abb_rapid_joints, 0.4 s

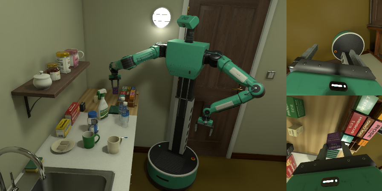R joints 82 13 115 112 106 82 -3, 274 -609 1064, 11 14 -98, -81 59 0, 47. L joints 53 60 -116 119 -144 55 -98, 289 300 882, 0 0 -100, 0 -100 0, 110. Torso joints 893. Base. Camera 1778 488 1804, -81 -42 -41, -48 87 6
T_ROB_R: MoveAbsJ [82.3,12.6,115.2,111.8,106.3,81.7,-3.0], vmax, fine, tool0;
T_ROB_R: g_MoveTo 46.9;
T_ROB_L: MoveAbsJ [52.7,60.3,-116.4,119.2,-144.3,55.1,-97.8], vmax, fine, tool0;
T_ROB_L: g_MoveTo 110.0;
Set_torso [893.2];
Set_base [0.0,0.0,0.0];

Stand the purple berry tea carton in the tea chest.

T_ROB_R: MoveAbsJ [77.8,13.8,112.8,117.9,104.1,87.0,-36.6], vmax, fine, tool0;
T_ROB_R: g_MoveTo 39.1;
Set_base [0.0,0.1,0.0];
